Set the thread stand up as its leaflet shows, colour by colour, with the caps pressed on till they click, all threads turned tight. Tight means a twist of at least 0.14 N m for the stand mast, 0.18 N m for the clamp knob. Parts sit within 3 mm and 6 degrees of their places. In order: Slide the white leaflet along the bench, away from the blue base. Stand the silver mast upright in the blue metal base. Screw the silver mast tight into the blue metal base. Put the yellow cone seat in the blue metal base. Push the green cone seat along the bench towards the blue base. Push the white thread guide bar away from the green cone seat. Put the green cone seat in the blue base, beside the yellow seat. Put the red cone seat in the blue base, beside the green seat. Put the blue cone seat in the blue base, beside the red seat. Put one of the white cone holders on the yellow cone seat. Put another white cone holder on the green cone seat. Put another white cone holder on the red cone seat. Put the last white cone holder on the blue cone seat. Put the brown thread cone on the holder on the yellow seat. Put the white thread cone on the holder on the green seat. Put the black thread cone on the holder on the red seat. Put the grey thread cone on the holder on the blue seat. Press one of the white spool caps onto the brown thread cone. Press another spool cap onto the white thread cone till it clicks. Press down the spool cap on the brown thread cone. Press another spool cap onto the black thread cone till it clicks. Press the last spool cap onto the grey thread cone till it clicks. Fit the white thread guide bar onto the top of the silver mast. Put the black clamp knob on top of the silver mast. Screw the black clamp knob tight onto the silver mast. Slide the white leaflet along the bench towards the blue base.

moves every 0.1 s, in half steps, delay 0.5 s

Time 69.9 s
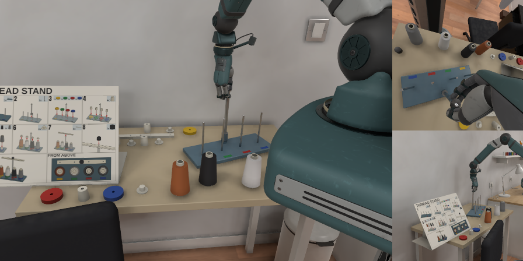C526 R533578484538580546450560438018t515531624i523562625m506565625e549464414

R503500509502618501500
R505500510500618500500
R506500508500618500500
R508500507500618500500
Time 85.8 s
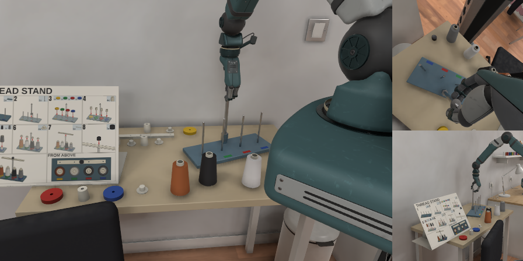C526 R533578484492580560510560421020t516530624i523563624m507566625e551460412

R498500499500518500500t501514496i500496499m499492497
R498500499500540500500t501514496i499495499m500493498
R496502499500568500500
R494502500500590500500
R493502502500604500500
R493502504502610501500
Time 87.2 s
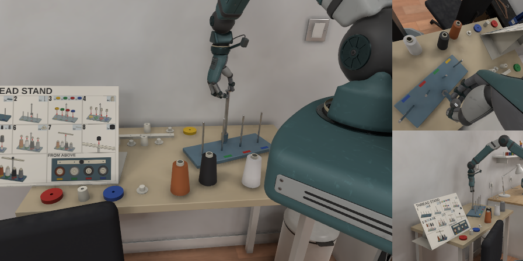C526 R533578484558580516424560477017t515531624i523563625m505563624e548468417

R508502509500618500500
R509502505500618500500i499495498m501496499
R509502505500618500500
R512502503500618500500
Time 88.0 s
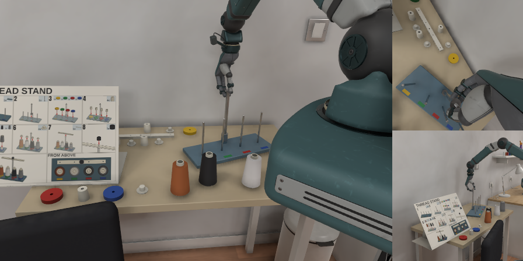C526 R533578484512580441484560578017t515531624i524562624m506563624e553471421

R506500493498612499500
R504500493498610499500
R504500493500608500500
R502502492500606500500
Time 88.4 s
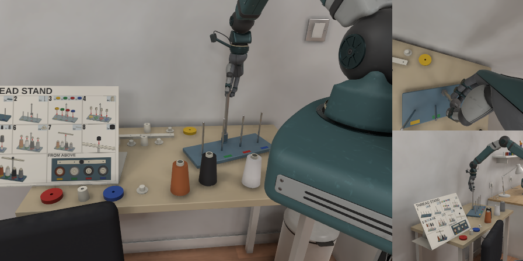C526 R533578484465580451546560565017t515530624i524562624m506563624e556467419

R500502494500606500500
R498502493498604499500
R497500495500604500500
R495500494500602500500
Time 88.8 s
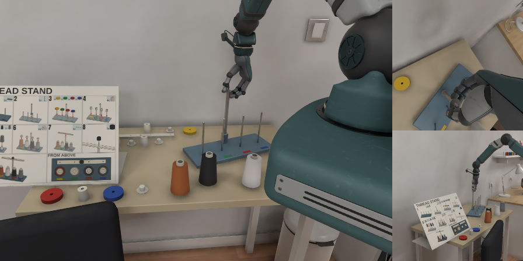C526 R533578483441580490579560514017t515530624i524562624m506563625e557462415

R495502496500588500500
R497502497500568500500t501513496i499496499m500497499
R498502499500542500500t501505499i500498500m500499500
Rt500499500i500501500m500501500
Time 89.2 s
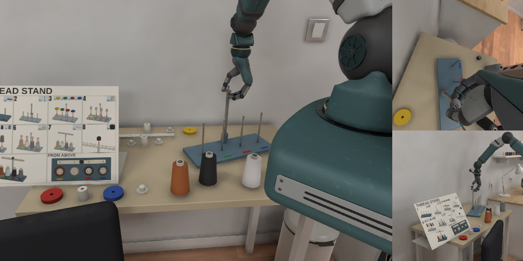C526 R533578483449580532567560457017t515530624i524562624m506563624e555460412

Rt500497500i500503500m500503500
Rt500497500i500504500m500504500
R502500501
Ri500501500
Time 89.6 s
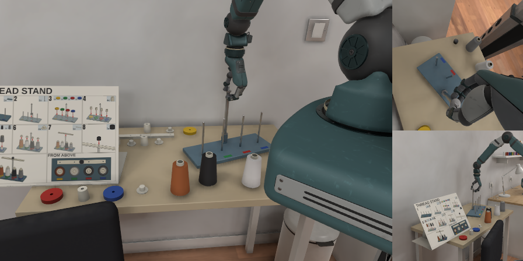C526 R533578484471580552539560430018t515530624i524562624m506563625e553460412

Rt500498500i500501500m500502500
R498500499500498500500i500502501m500502501
R500500500500482500500
R501500502500460500500
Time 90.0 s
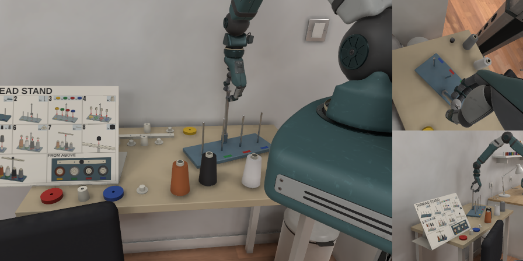C526 R533579484472580553538560429024t515527624i524566624m506566624e553460412

R505500504500434500500i500501500
R507500506500414500500
R506500508500400500500
R505500510500396500500
R503500509500394500500
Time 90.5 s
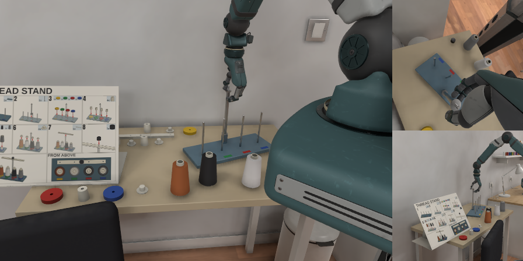C526 R533578484468580550543560433028t515525624i524568625m506569625e553460412

R500500508500394500500
R498500508500392500500
R495500509502392501500
R495500509502390501500
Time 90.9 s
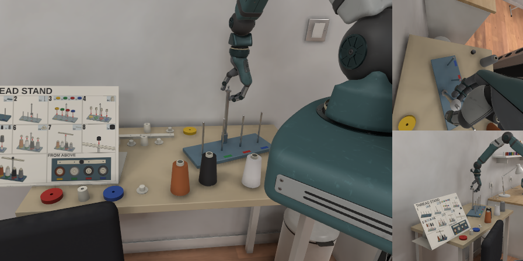C526 R533578484444580522574560470029t515525624i524569625m506569625e556461414

R494500507500390500500
R493500504500388500500
R491500503500386500500
R489500501500384500500
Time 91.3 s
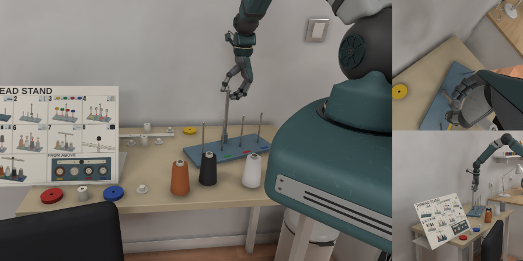C526 R533578484444580477574560529029t515525624i524569625m506569625e557464417

R490500499500384500500
R490500497500382500500
R491500495500382500500
R491500495500382500500
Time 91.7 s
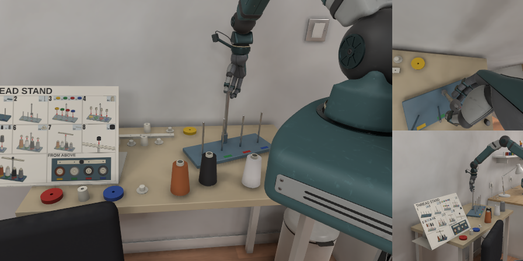C526 R533578484476580445532560573029t515525624i524569625m506569625e555469420

R493500494500382500500
R494500492500382500500
R497498489500382500500
R499498489500384500500
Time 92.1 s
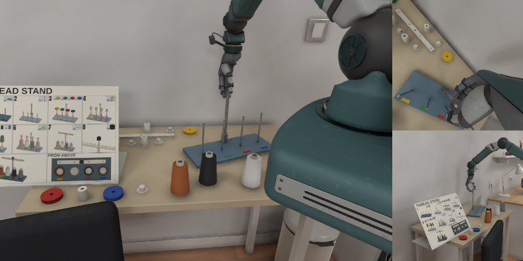C526 R533578484524580445468561573029t515525624i524569625m506569625e552472421

R501500490500384500500
R503500490500386500500
R505500491500386500500
R507500492498388499500
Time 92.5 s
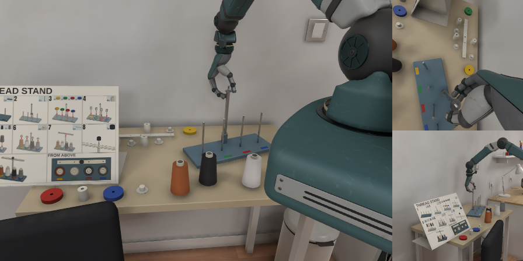C526 R533579484557580481424560525029t515525624i524569625m506569625e549470419

R508500494498390499500
R507500496500392500500
R509500498500394500500t501502500i500498500m500498500
R509498498500410500500t501504500i500499500
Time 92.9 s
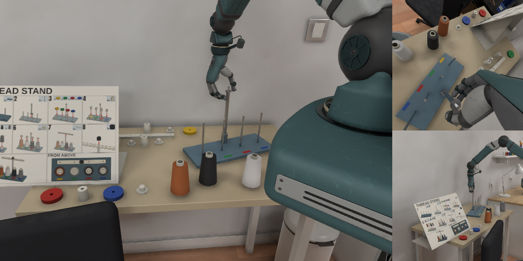C526 R533578484553580529430560462029t515525624i524569625m506569625e548466415

R506500500500430500500t500502500i500498500
R502500501500458500500t500504499i500498500m500498499
R500500500t500499500i500499500m500499500
Rt500499500
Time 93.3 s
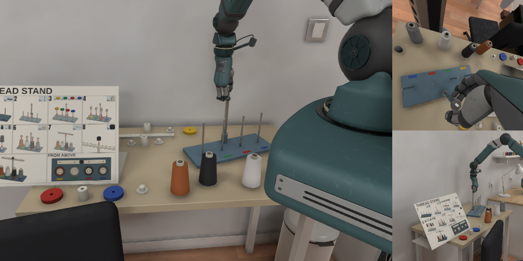C526 R533579484518580557476560424029t515525624i524569625m506569625e550462413

hold
hold
Rt500504500i500496500m500495500
hold
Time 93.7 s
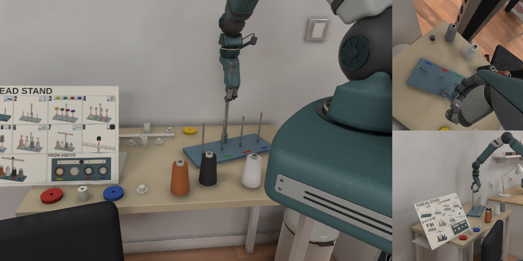C526 R533578484492580560510560421023t515528624i524566625m506566625e551461412

Rt500504500i500495500m500495500
Rt500499500i500495500m500494499
Ri500499500m500493499
R501500502i500501500m500493499
Rm500492499
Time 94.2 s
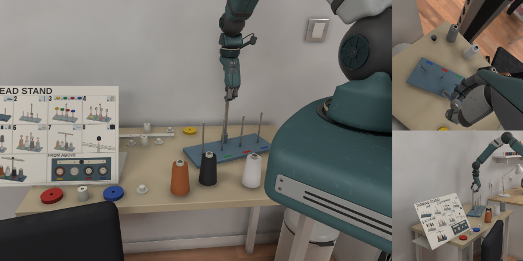C526 R533578483492580560510560421021t515528624i524564625m506564626e551460412

Rm500492499
Rm500491498
Rm501490498
Rt500504499i500498499m500494497
Rt500510498i499495499m500491496
Rt501516496i499493498m499489494
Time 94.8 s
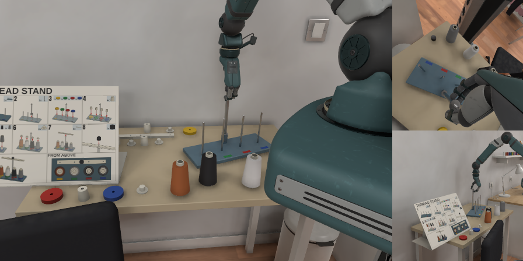C526 R533578483493580559510560421021t515526625i524563626m506561628e551460412

Rt501518495i499493498m500487494
R503500505500504500500
R501500502500516500500i498492497m500492496
R501500502502532501500
